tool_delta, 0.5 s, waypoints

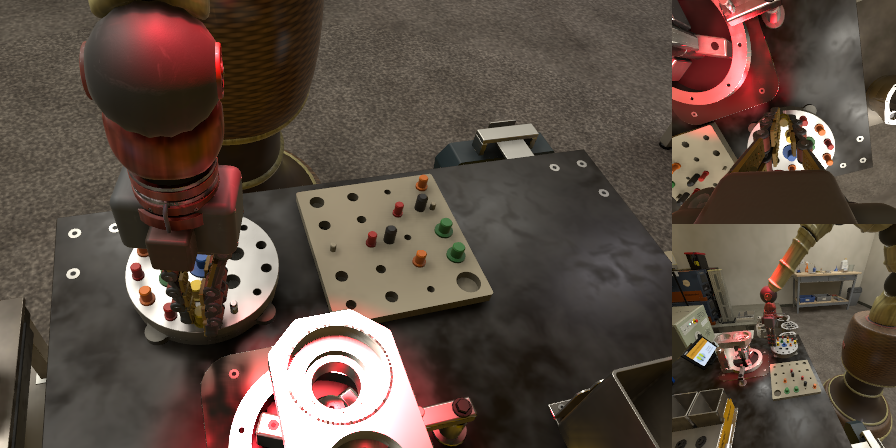R -95 491 298, 0 100 0, -100 0 2, 12. Base. Camera 547, 6 76 65, 100 -8 0

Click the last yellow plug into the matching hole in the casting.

R501500498500500499515 B500501500
